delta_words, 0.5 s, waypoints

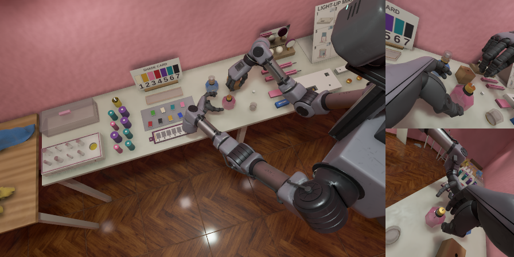R 129 1014 712, -6 100 -6, -89 -7 -45, 29, tips 15 25 124, 22 69 125, 5 68 125, -11 40 66, -27 38 59. L 34 1078 666, 83 47 30, 34 0 -94, 81, tips 15 1 124, 25 -95 126, 5 -94 125, -11 -40 66, -27 -38 59. Base. Camera 1148, -8 90 43, 100 9 0

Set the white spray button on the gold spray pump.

R right 77 down 47 away 58 tipnear 2 ccw 6 tipright 5 close 7t500505500i500496499m500496499r500501500l500500500 L left 17 up 9 near 7 cw 1 close 1t500500500i500500500m500500500r500500500l500500500 B500500500
